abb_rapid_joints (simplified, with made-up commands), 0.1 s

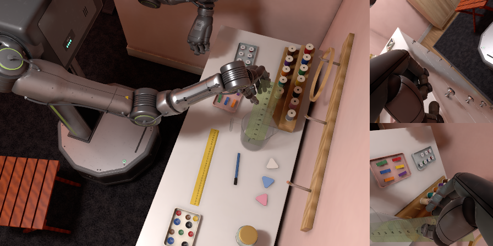R joints 58 -6 73 26 -99 -86, 772 25 1061, 50 -10 -86, -24 94 -25, 26, tips 18 35 148, 24 79 149, 4 77 149, -15 75 145, -33 75 130. L joints 13 23 114 66 -105 -73, 494 251 898, 20 -5 -98, 18 98 -1, 0, tips 20 -27 128, 24 -39 94, 7 -52 88, -12 -48 79, -26 -46 71. Torso joints 811. Camera 793 -599 2208, -17 36 -92, 94 34 -5
T_ROB_R: MoveAbsJ [57.9,-5.5,72.9,26.3,-99.3,-85.5], v10, fine, tool0;
T_ROB_R: g_MoveTo 25.7;
T_ROB_R: Set_thumb [17.6,34.5,147.6];
T_ROB_R: Set_index [24.3,79.0,149.0];
T_ROB_R: Set_middle [4.1,77.2,148.7];
T_ROB_R: Set_ring [-15.0,75.4,144.6];
T_ROB_R: Set_little [-32.7,75.0,129.9];
T_ROB_L: MoveAbsJ [13.3,23.1,114.0,66.0,-105.0,-72.7], v10, fine, tool0;
T_ROB_L: g_MoveTo 0.1;
T_ROB_L: Set_thumb [20.1,-27.5,128.1];
T_ROB_L: Set_index [23.6,-38.9,93.7];
T_ROB_L: Set_middle [7.3,-51.8,88.4];
T_ROB_L: Set_ring [-11.6,-47.7,78.7];
T_ROB_L: Set_little [-25.5,-46.4,70.6];
Set_torso [810.9];

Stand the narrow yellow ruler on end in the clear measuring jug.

T_ROB_R: MoveAbsJ [54.8,-7.4,81.5,24.5,-104.9,-83.7], v400, fine, tool0;
T_ROB_R: g_MoveTo 44.9;
T_ROB_R: Set_thumb [17.6,23.5,147.6];
T_ROB_R: Set_index [25.3,90.0,149.0];
T_ROB_R: Set_middle [5.1,88.2,148.8];
T_ROB_R: Set_ring [-15.0,86.4,144.6];
T_ROB_R: Set_little [-32.7,88.0,129.9];
T_ROB_L: g_MoveTo 0.4;
T_ROB_L: Set_thumb [19.7,-28.6,128.0];
T_ROB_L: Set_index [24.0,-39.3,94.3];
T_ROB_L: Set_middle [7.2,-51.8,89.1];
T_ROB_L: Set_ring [-11.7,-47.7,79.3];
T_ROB_L: Set_little [-25.1,-46.3,70.0];
